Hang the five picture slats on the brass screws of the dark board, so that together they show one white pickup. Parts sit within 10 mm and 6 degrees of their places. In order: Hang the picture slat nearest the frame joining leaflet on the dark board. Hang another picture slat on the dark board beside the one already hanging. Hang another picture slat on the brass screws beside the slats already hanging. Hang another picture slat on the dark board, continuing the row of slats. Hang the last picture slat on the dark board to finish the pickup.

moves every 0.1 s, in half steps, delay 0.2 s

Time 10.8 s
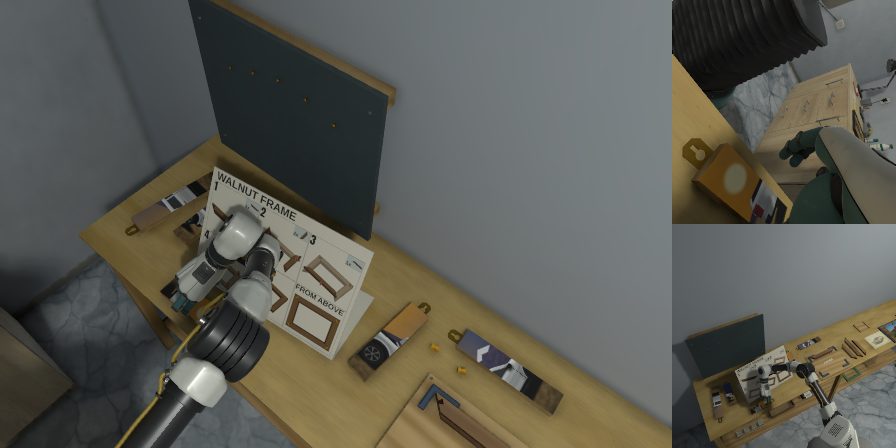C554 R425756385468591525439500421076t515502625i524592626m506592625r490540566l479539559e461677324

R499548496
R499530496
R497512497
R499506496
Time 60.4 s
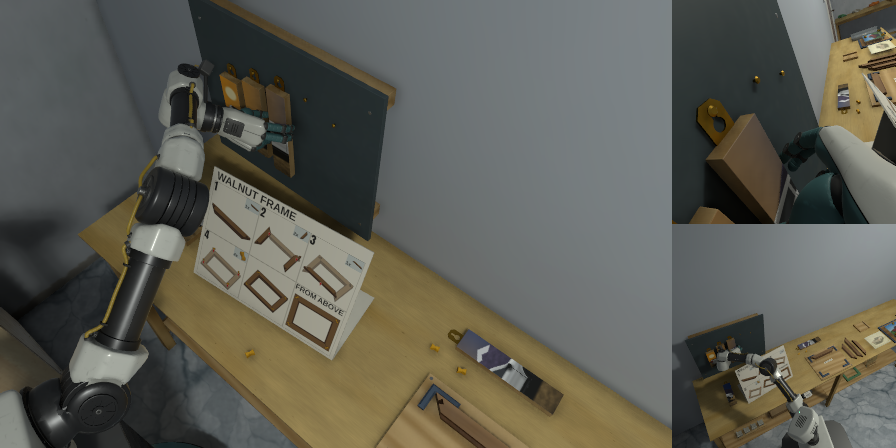C554 R470697465557553562574498433065t515506624i523586626m506586625r490541559l478540554e435659376

R468494458498498500500r500500502
R453488443494496501500r500500502
R439474436484490501500r500500502l500500501
R431454435471480498500r500500502
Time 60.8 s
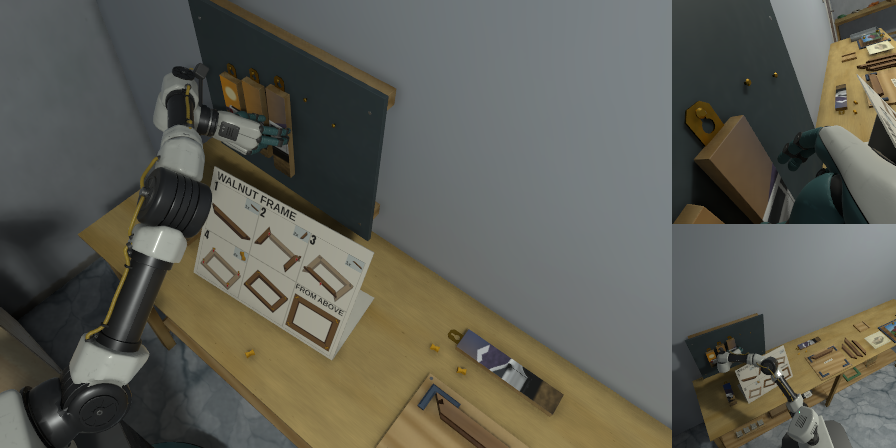C554 R467697461557553563575498434063t515508624i523586626m506586625r490541563l479539559e437657373

R432444441458470497500r500500502
R441448447454466496500
R453462455454464494500
R464476465456464493500
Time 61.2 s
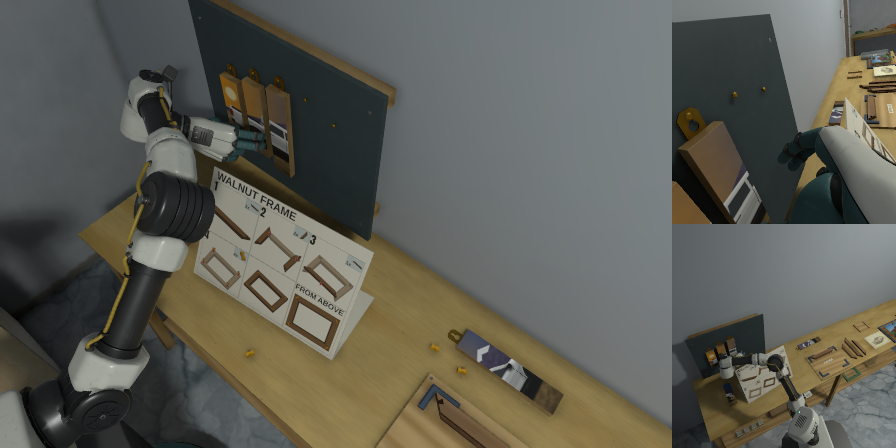C554 R454691449550564559582487445063t515508624i523586626m506586625r490541565l479539559e440649365

R472486475462468494500r500499501
R478494484470474494500
R486498491481482496500
R495498495491492498500
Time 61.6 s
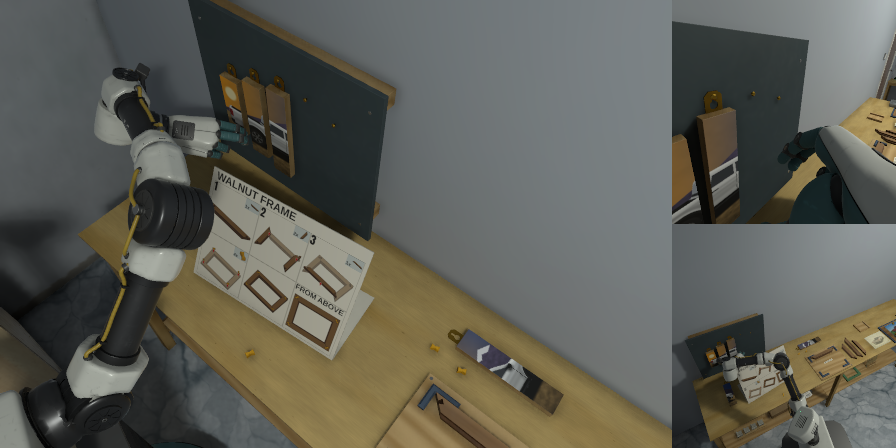C554 R446686442540578548592470473063t515508624i523586626m506586625r490540566l479539560e442644358

hold
hold
R499496496500500500500
hold
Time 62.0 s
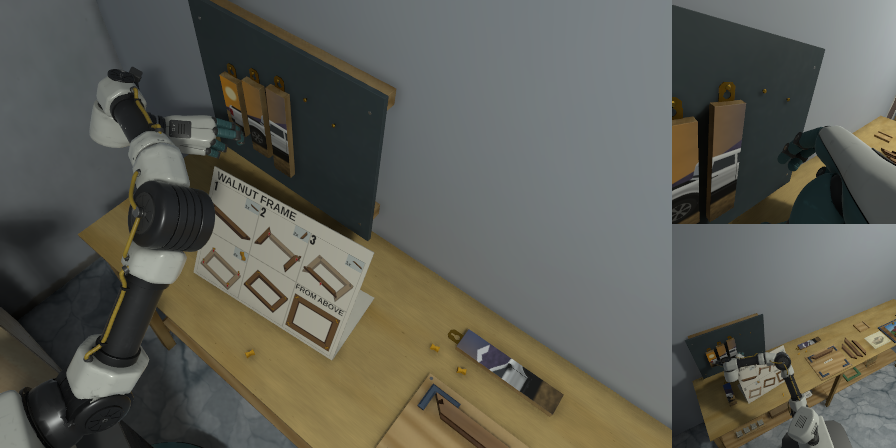C554 R444686441538582544593466483063t515508624i523586626m506586625r490540566l479539560e443643357

hold
B498498495
B494493486
B489488475
B484483464
B479479455
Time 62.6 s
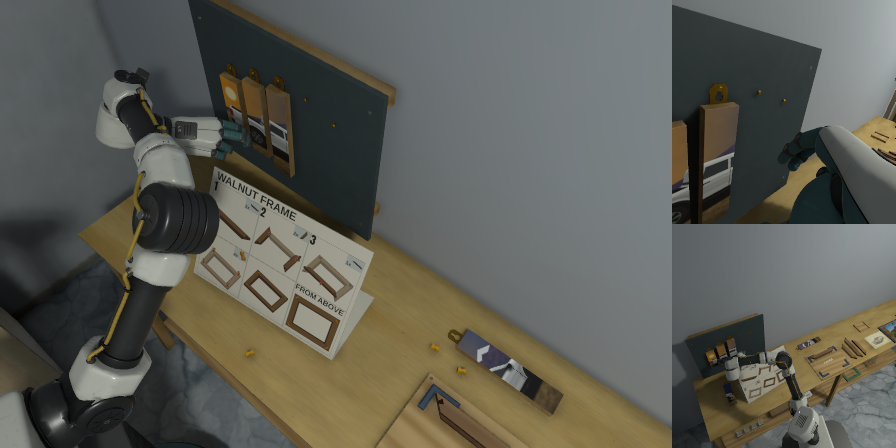C554 R450686439539582542592466481063t515508624i523586626m506586625r490540566l479539560e446643355

B475475447
B472472441
B470470436
B468468431
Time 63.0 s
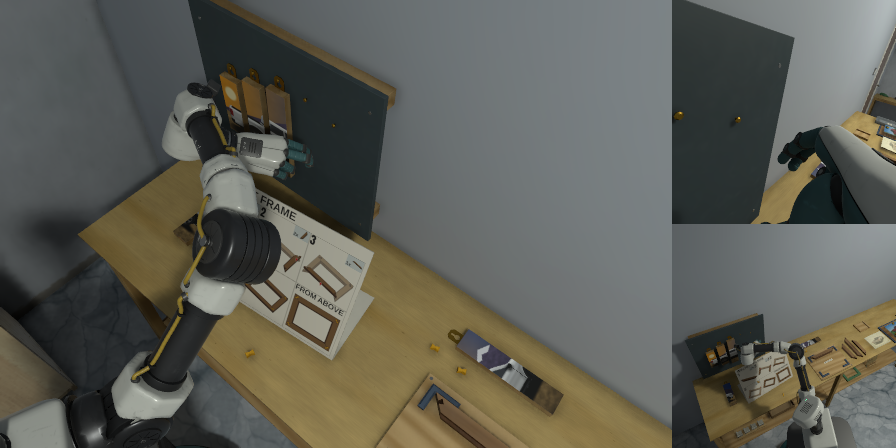C554 R486686424544582537589466468063t515508624i523586626m506586625r490540566l479539560e468644344

B468468429
B467467428
B467467429
B468468432
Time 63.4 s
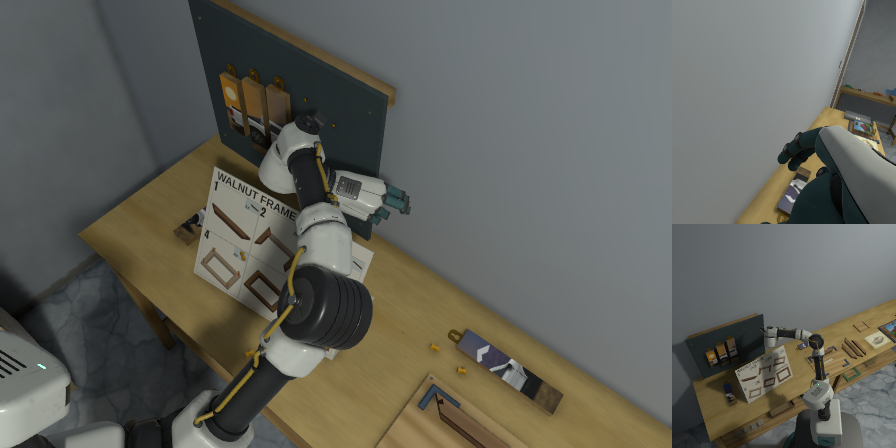C554 R533686395551582527580466451063t515508624i523586626m506586625r490540566l479539560e498643321

B470470436
B472473440
B476476448
B480480456
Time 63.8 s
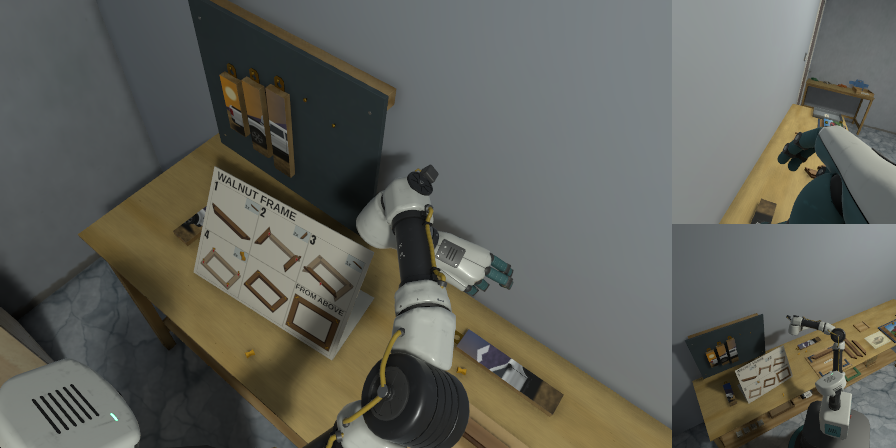C554 R573686357555582516569466436063t515508624i523586626m506586625r490540566l479539560e524643291

R496496501 B485484466
B489488475
B494493486
hold
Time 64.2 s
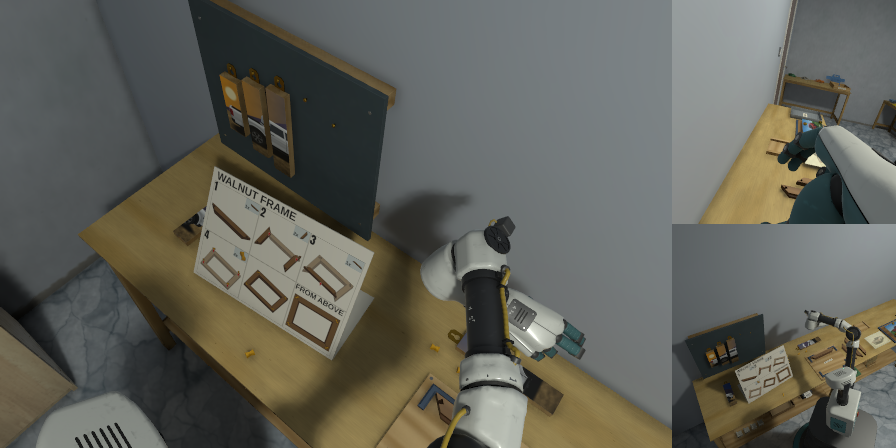C554 R593686330557582510561467428063t515508624i523586626m506586625r490540566l479539560e537643269

hold
hold
hold
hold
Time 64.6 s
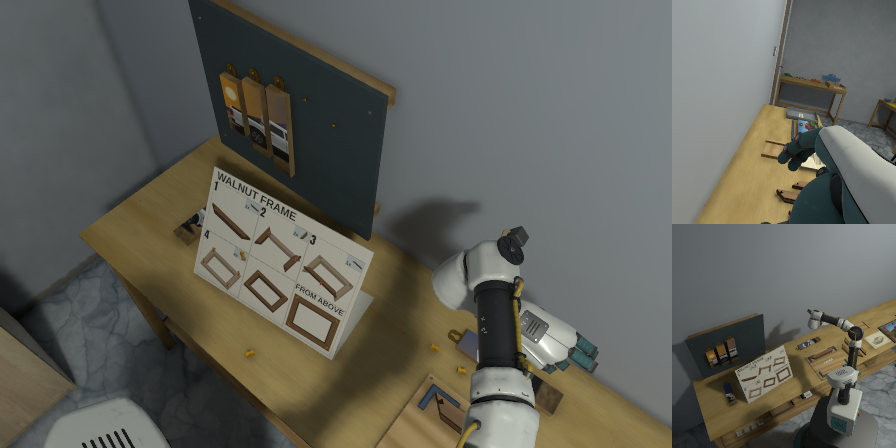C554 R595686327557582509560466427063t515508624i523586626m506586625r490540566l479539560e539643265

hold
hold
hold
R499516513491486504500t500496500i500504500m500504500
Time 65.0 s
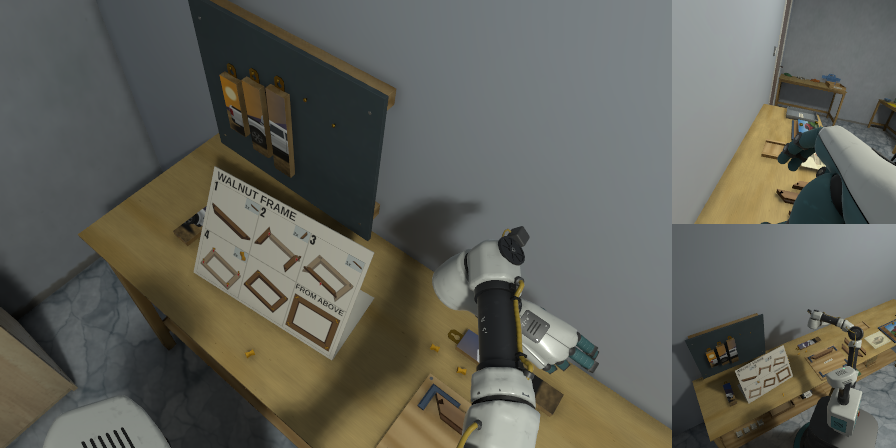C554 R595686327557582509560466427063t515508624i523586626m506586625r490540566l479539560e539643265

R502538528479472509500t500494500i500507500m500507500
R503560540470462515500
R502566547467456516500t500497500m500503500
R500568547467452516500
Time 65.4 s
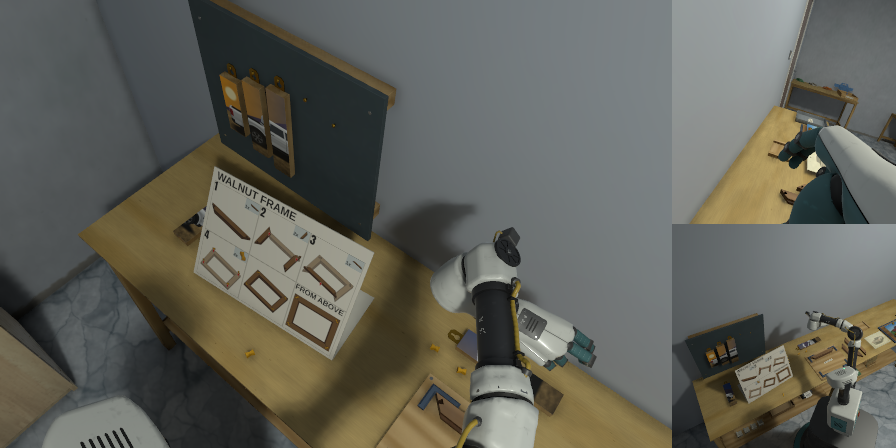C554 R595692331552585508569463438073t515503625i523591626m506591626r490540566l479539560e540644266

R499570543467450516500
R498570539467450517500
R498568537465450518500
R498566535467450516500
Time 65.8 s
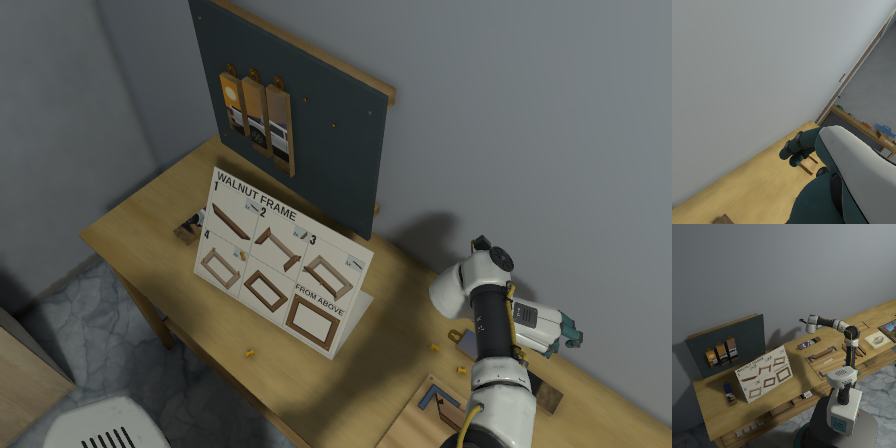C554 R595707340541591501588461474076t515501625i523592626m506592626r490540566l479539560e543648270

R497568533466448514500
R496566529468448513500
R496568528468448513500
R495568524470448513500
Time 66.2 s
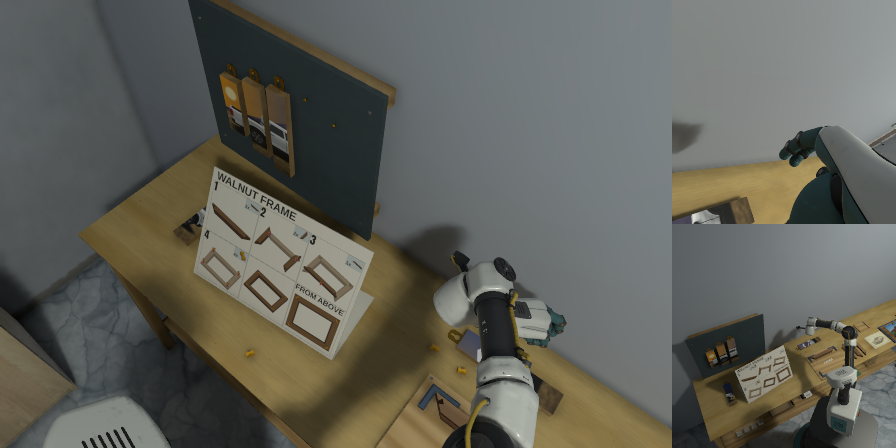C554 R595722347532594491594470516076t515501625i523592626m506592626r490540566l479539560e546653273

R493570522470446513500
R492572518472448510500
R491570514474450510500
R492562510477456507500
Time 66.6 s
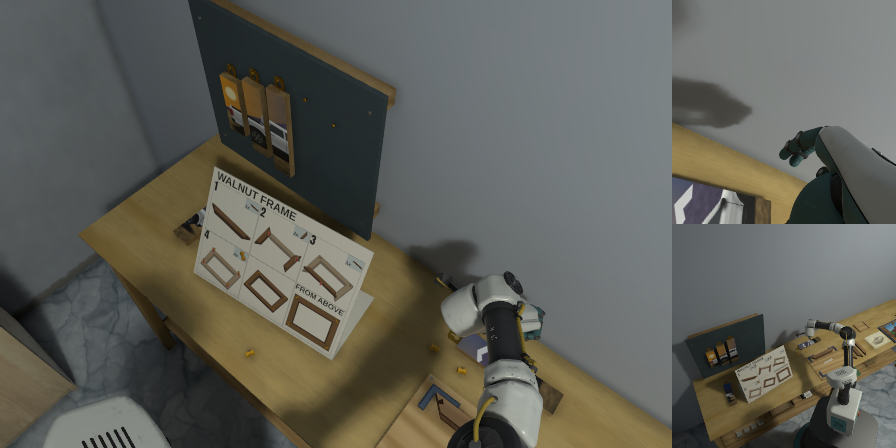C554 R594735352528594482585484550076t515501625i523592626m506592626r490540566l479539560e549659276

R493546506485466505500
R494524501493480504500
hold
R497496497
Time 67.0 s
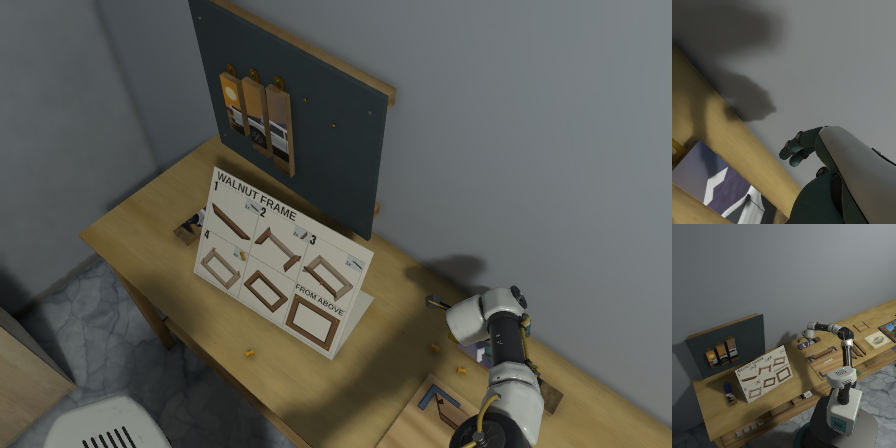C554 R593749354530592475565499576076t515501625i523592626m506592626r490540566l479539560e552664278

hold
hold
R498524498
R498552500498500498500
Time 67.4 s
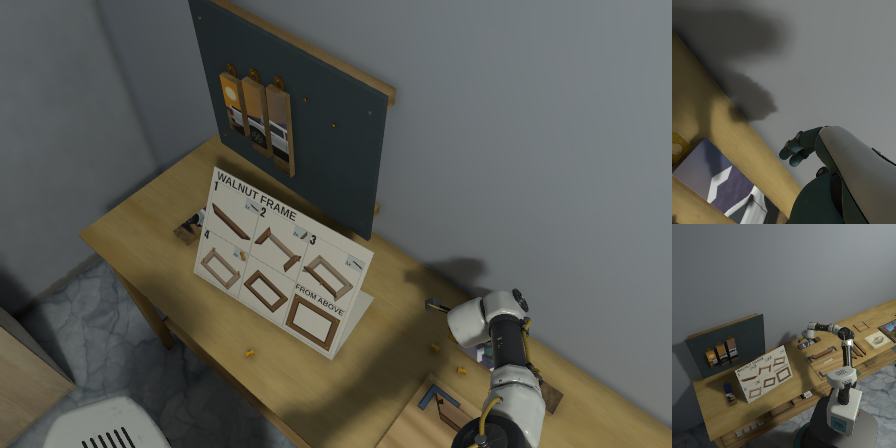C554 R593749354530592475564500577076t515501625i523592626m506592626r490540566l479539560e552665278

R498574500
R498576500
R497568497
R497552497
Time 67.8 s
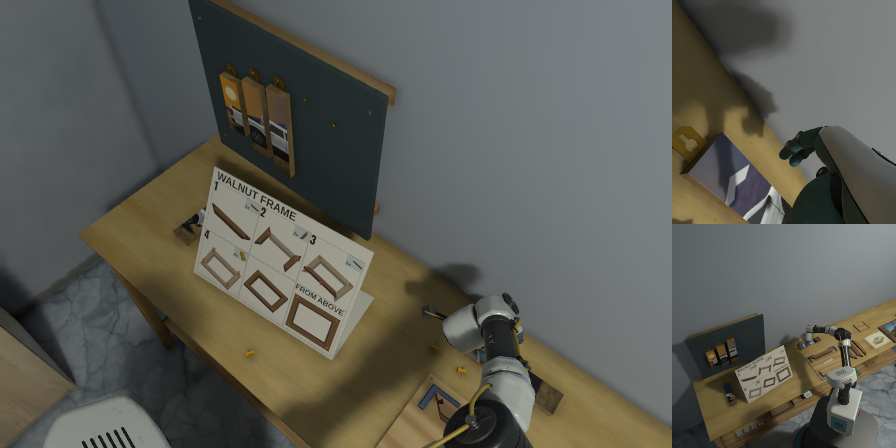C554 R593761355530592474564501577076t515501625i523592626m506592626r490540566l479539560e551667283

R498536498
R498524498
R498510498
hold
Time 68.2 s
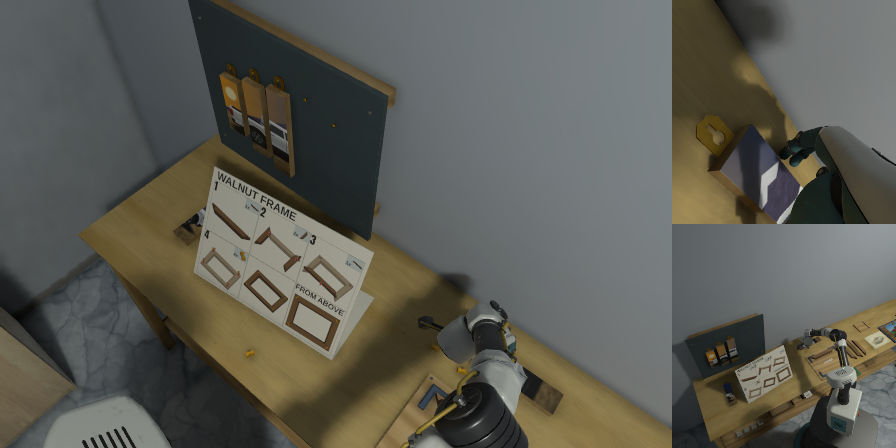C554 R593771354530592474564500577076t515501625i523592626m506592626r490540566l479539560e550671290

hold
Rt500505500i501495500m500494500
Rt500511500i501489500m500488500
Rt500511500i501489500m500488500
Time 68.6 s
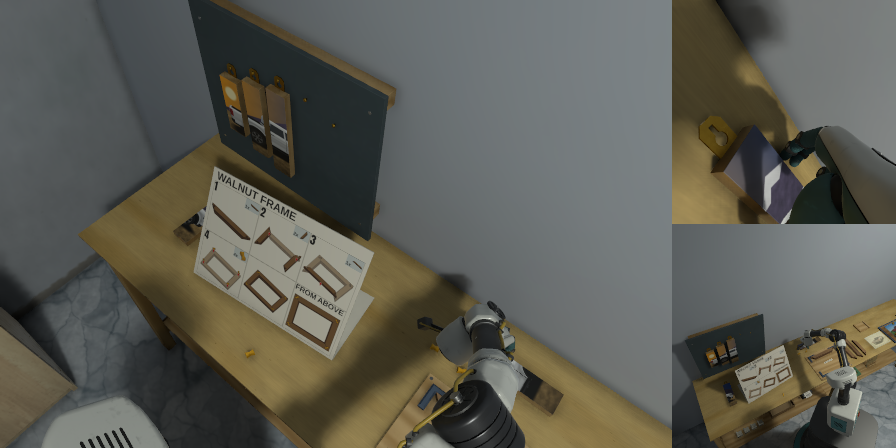C554 R593772355531592475564499577076t515501625i522592626m506592626r490540566l479539560e550672291

Rt500510500i501488500m500489500
R494502493t500497500i501488500m500495500
Rt500501500i501499500m500498499
Rt500510499i501499500m500495498r500501498l500501498
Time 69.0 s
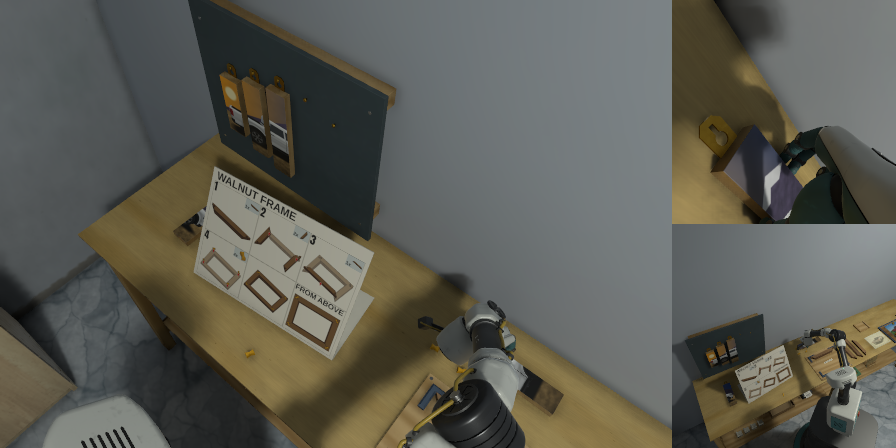C554 R593772355531592476564499577056t515512625i523585625m506580626r490540566l479539560e550672292

Rt501520498i501496500m500493498r500500497l501500497
R497500495t501521497i500493500m500491498r500500497l501500497
R497482495t501520497i500489500m500486497r500500497l501501497
R496460493498502500500t500518497m499483497r500500497l501500498
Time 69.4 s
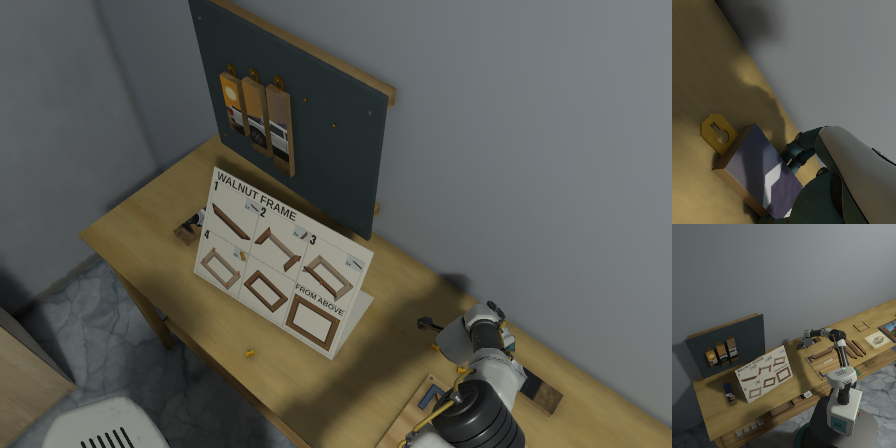C554 R593772355531592476564499577053t516515625i523584625m506581625r490540564l479539557e550672292

R500424492500506500500m499483496r500500497l500500498
R501398487503514497500t500520496i500493499r500500497l500500498
R505378478506530490500
R512370471509546486500m500485496r500501497l500501498
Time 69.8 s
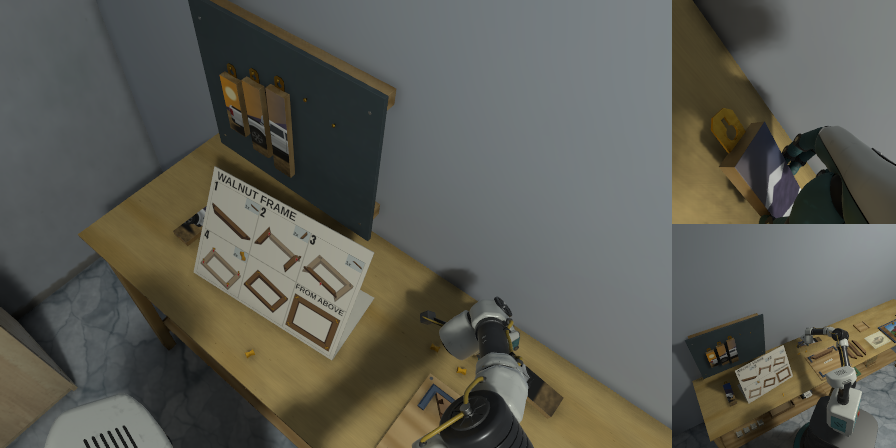C554 R593765354530592475565500576051t516514625i523581626m506580626r491540561l479539555e551669287

R515368464515552482500
R514366460518550480500
R513366456522548477500r499501499l500501499
R510368453523546476500
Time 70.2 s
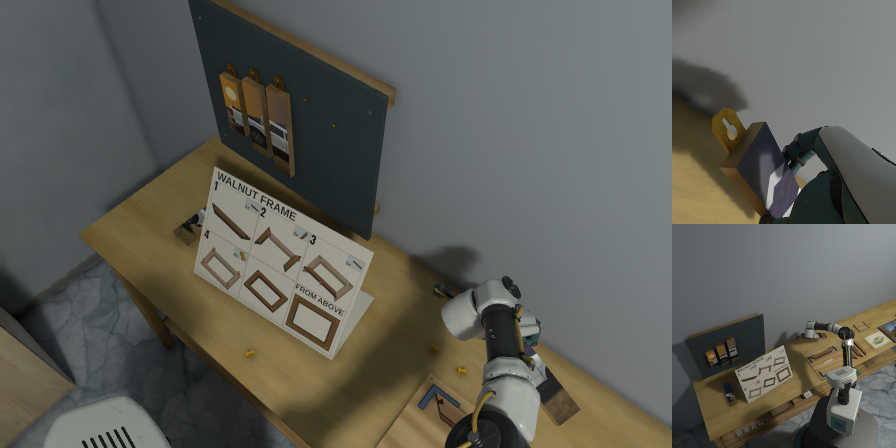C554 R596738348531591474585486552051t516514624i523580625m506579626r491541557l479541552e550661278

R508368451525546476500
R507368449529544475500t499521496r500501499
R506370445533542472500
R506372441535542472500
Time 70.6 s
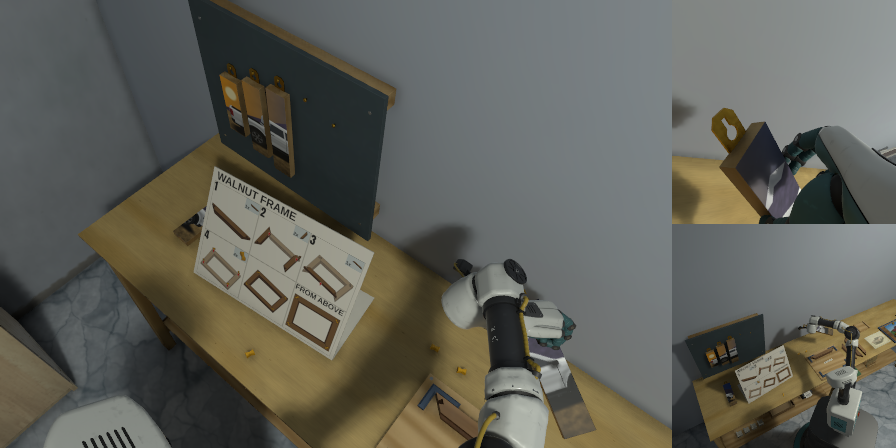C554 R599712339537590479592466519051t516514624i523580625m506579626r490542557l478541551e547653269

R503372440539540471500
R501378440540538469500
R501384438542538468500
R501392440545536470500
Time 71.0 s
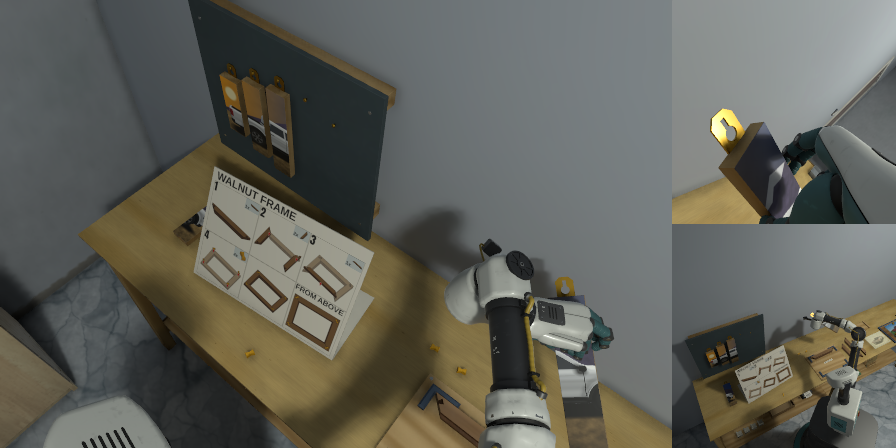C554 R601687329550586490585450483051t516514624i523580625m506579626r490542556l478541551e544648260

R502402444546532469500
R503410446546530469500
R504422454546526469500
R506434464545522470500
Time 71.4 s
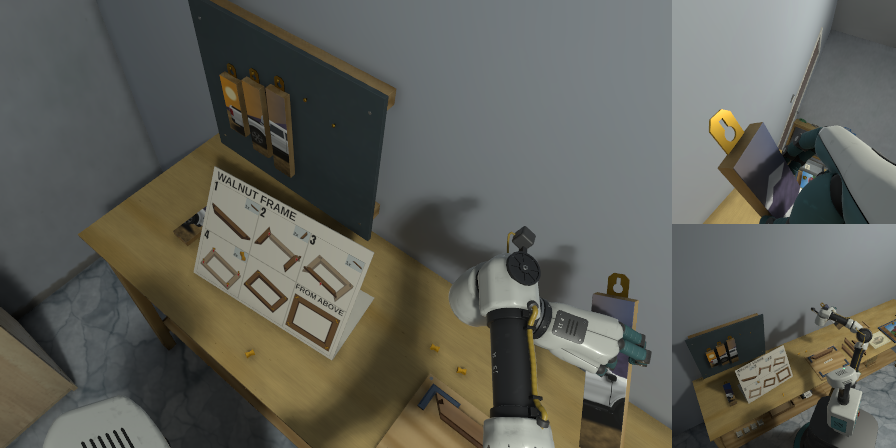C554 R602666318566575503564445447051t516514624i523580625m506579626r490542556l478541551e541644252

R509452476540518475500
R507468486533514481500
R503482493518508490500
hold
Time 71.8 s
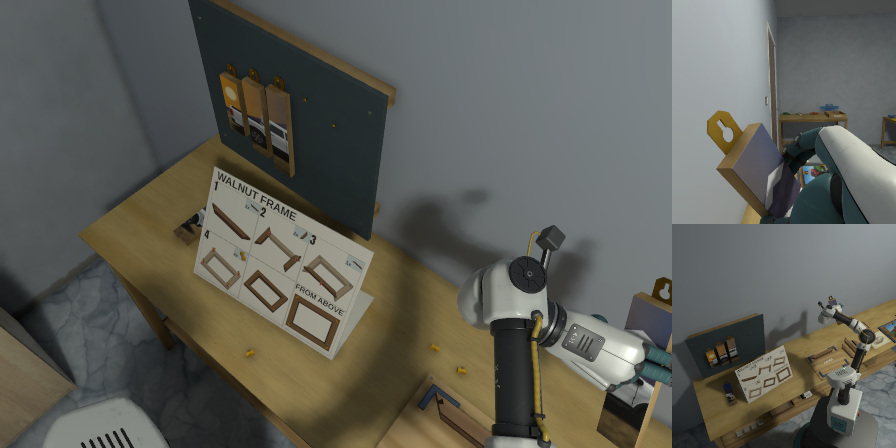C554 R605654311580559512545455423051t515514624i523580625m506579626r490542556l478541551e539643248

hold
R498496498
hold
B501502503
